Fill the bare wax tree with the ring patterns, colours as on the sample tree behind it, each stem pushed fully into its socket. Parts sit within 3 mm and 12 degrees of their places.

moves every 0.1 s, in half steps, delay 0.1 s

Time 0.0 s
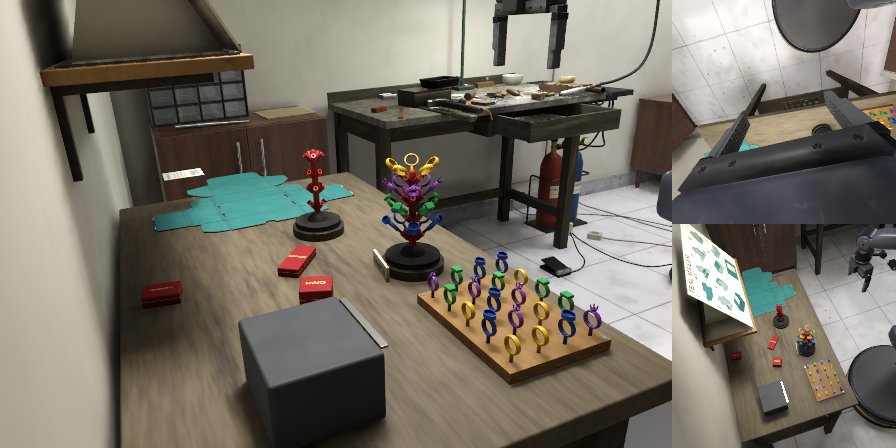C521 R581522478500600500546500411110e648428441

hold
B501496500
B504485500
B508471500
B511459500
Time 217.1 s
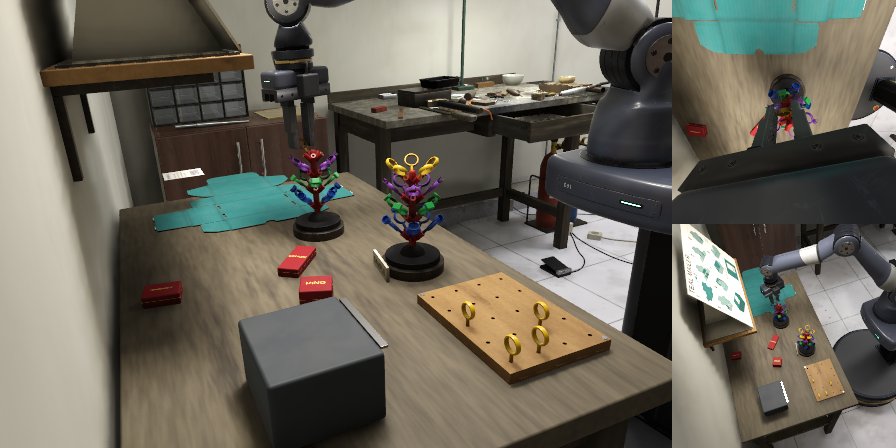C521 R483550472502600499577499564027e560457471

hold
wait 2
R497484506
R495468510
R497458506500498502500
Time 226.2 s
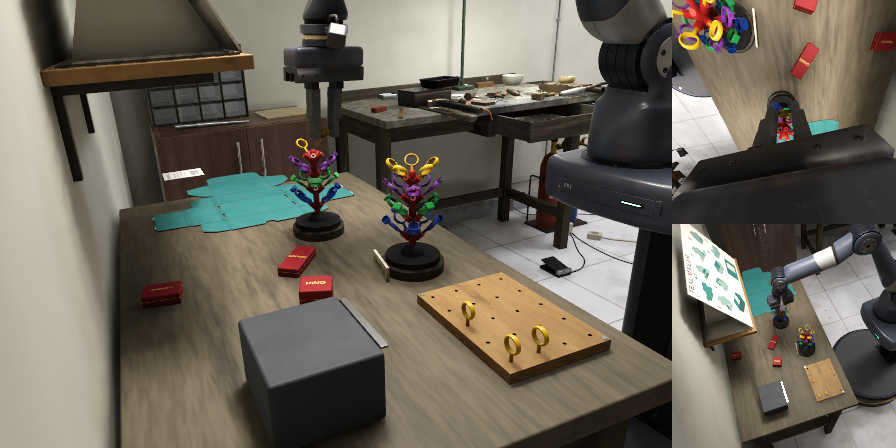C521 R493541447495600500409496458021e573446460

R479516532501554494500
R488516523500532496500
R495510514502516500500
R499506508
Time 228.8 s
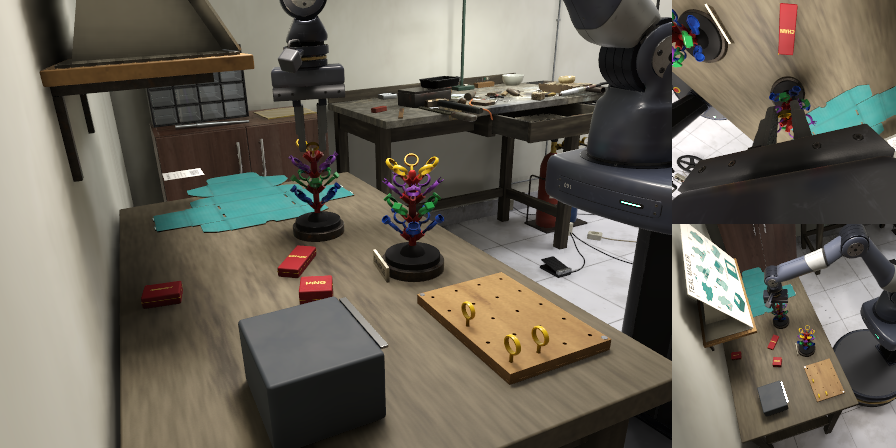C521 R489548456500600502400500494021e565452463

hold
hold
hold
R502502502
R501504506
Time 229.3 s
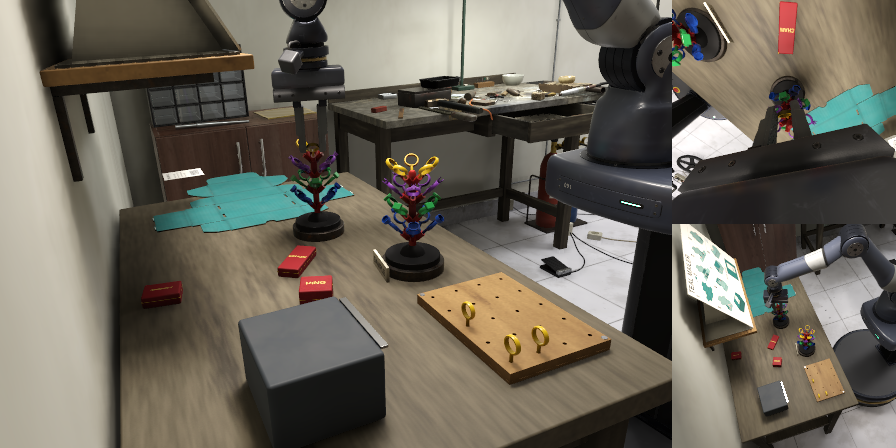C521 R489548456500600502400500494021e565453463

R501506508
R501506508
hold
hold
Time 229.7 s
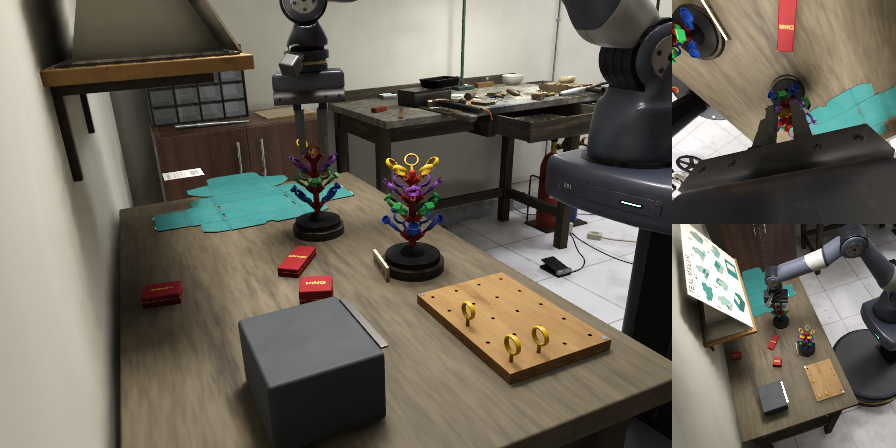C521 R489550458500600502400500493021e565453464

R502500502
hold
hold
R502500500500500500504
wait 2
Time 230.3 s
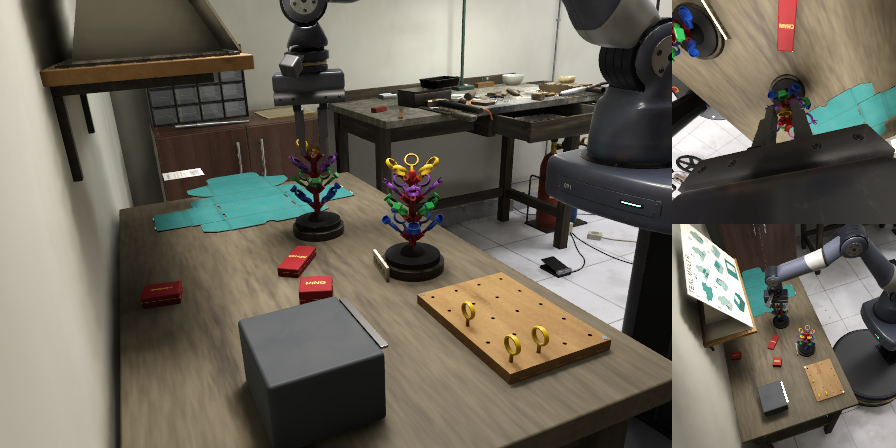C521 R489550458500600502400500494025e565453464

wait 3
R502498498
R503496494502500500500
hold
hold
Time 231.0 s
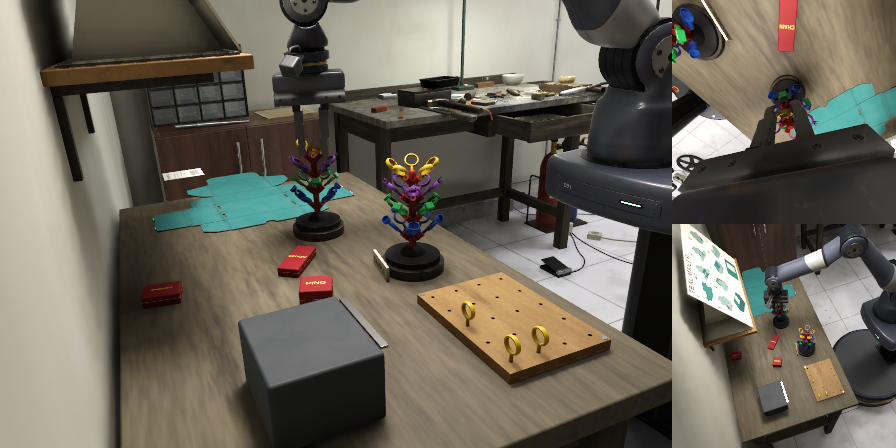C521 R489550457500600502400500493025e565453464

hold
R502498500500500500495
hold
hold
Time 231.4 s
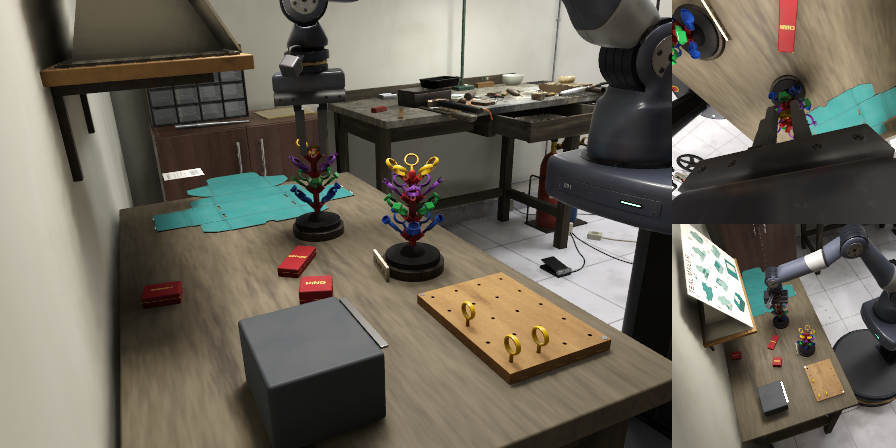C521 R489550457500600503400500493021e565453463

hold
R502498502
R502496504
R501496506
R500500504
R502502504
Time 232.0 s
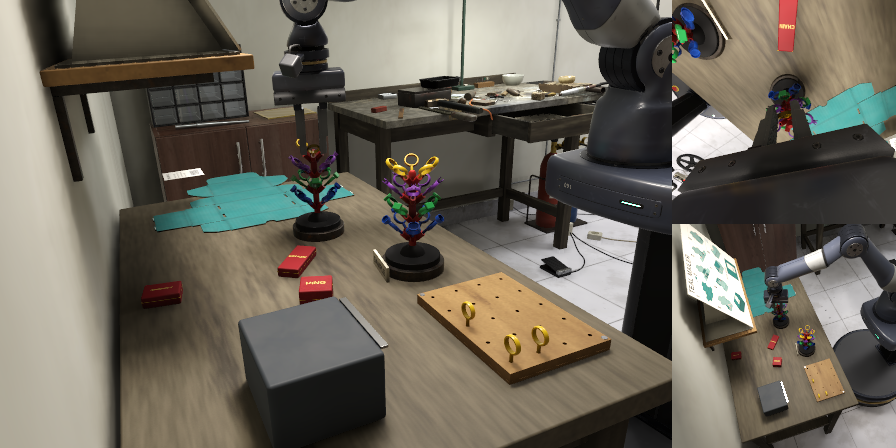C521 R489549457500600503400500493021e565453464

R502502504
R502502504
hold
hold
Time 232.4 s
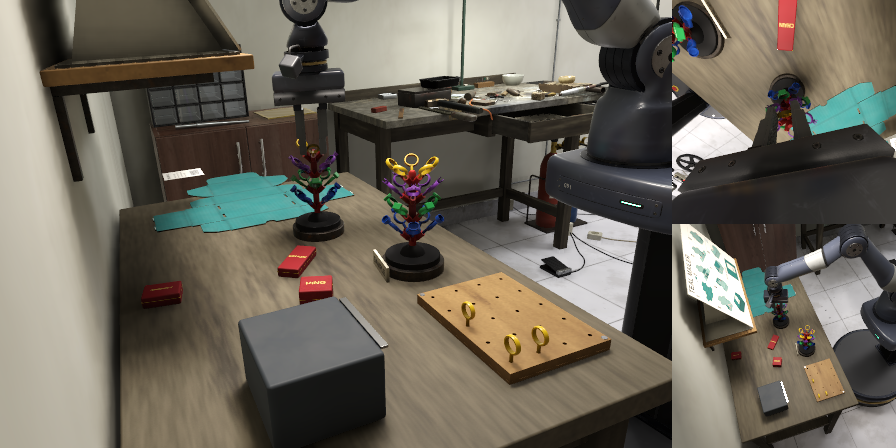C521 R489550458500600503400500493021e565453464

hold
R502500502500500500506
hold
R502498500
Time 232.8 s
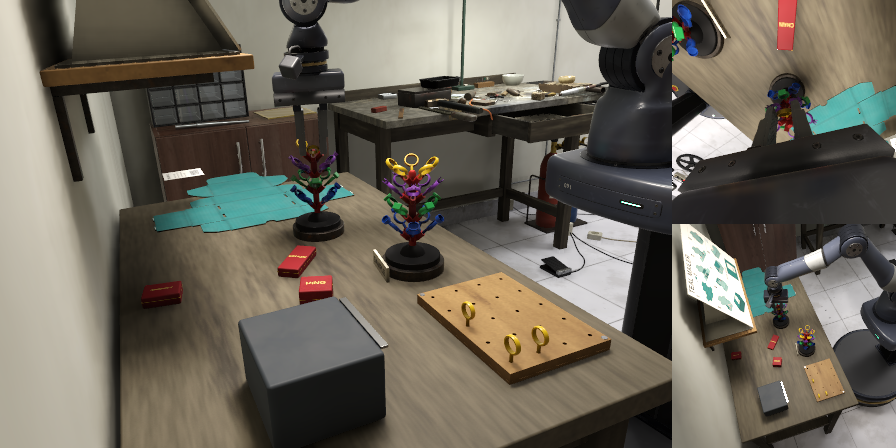C521 R489550458500600503400500493027e565453464

hold
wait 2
R503482494
R503466486
R506458479500490502500
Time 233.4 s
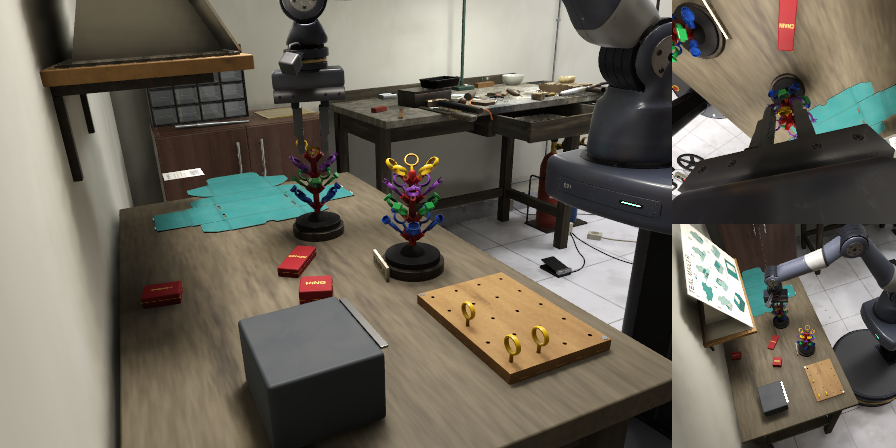C521 R489547457500600503400500493027e565453464

R513460471498476502500
R524468456497448506500
R538476441499420510500
R545484434501404514500
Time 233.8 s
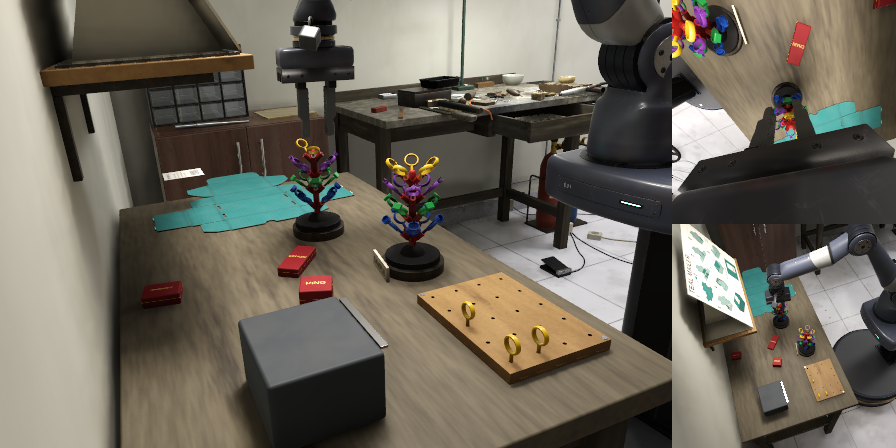C521 R493540449496600501406497465027e570448461

R545488434501400514500
R543494436504398517500
R543496436508398519500
R544500438510400519500
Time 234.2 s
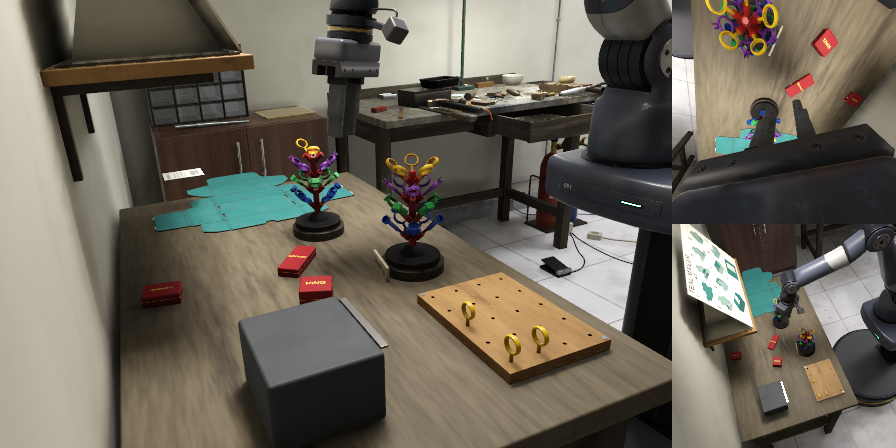C521 R502538435485599496457490410027e582441458

R544502438512398519500
R540504438516400520500
R540508438520400522500
R542512438522400524500
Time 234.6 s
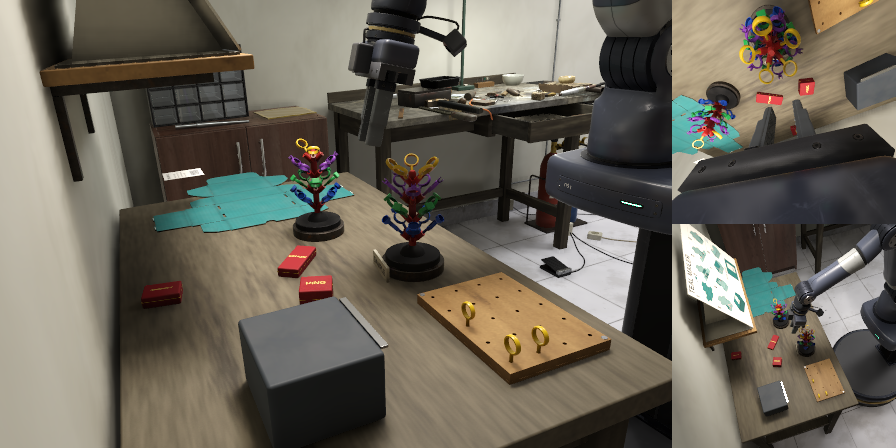C521 R512539421475596491532500405027e591437454

R540512440524402524500
R540516438527402527500
R540518438529404527500
R540520440531406527500
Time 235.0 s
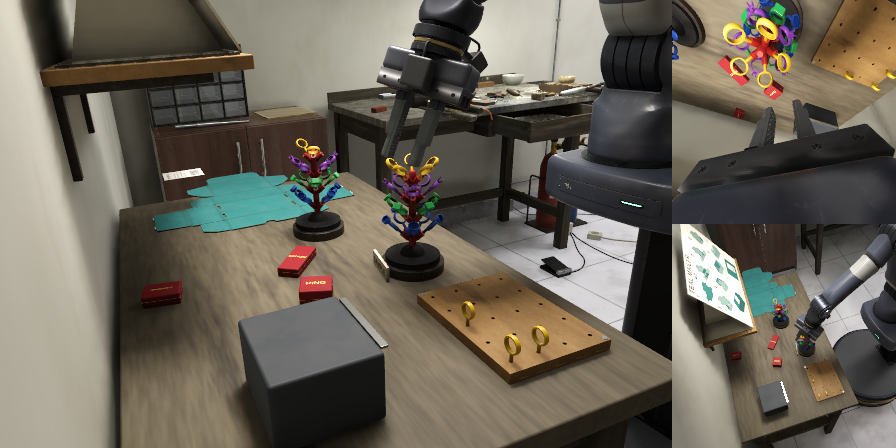C521 R521543407464592487585526454027e596435451

R540524440533408529500
R540528438535410532500
R540528438539412532500
R540532438543414532500
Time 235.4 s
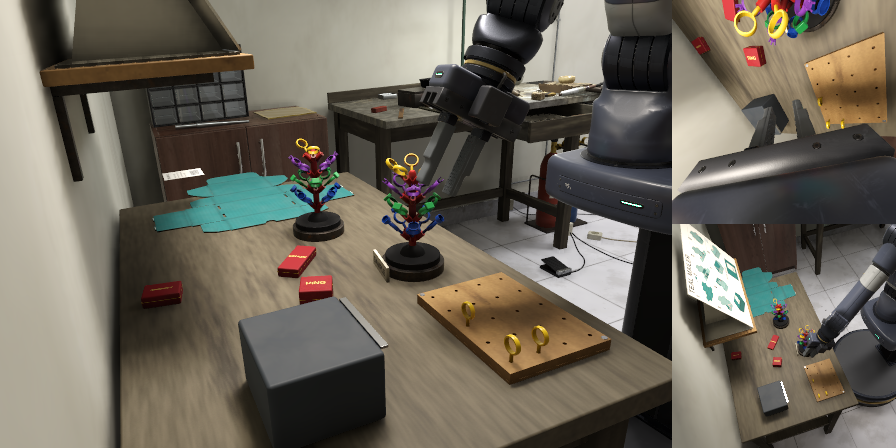C521 R529548393454587482583549527027e599436444

R543534436545414535500
R543536436547414535500
R543536436549418535500
R542540438551420537500
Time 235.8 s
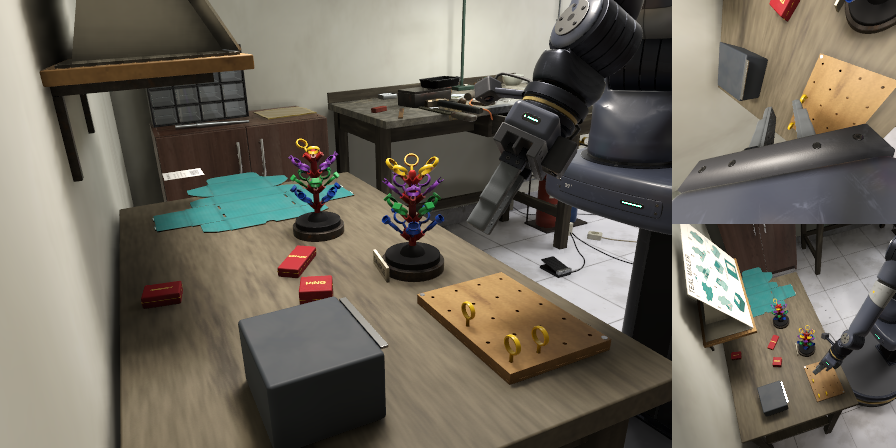C521 R539556379445581479532544584027e600440433

R542544438551422537500
R536544445545434533500
R531542455539448528500
R519538474524468518500
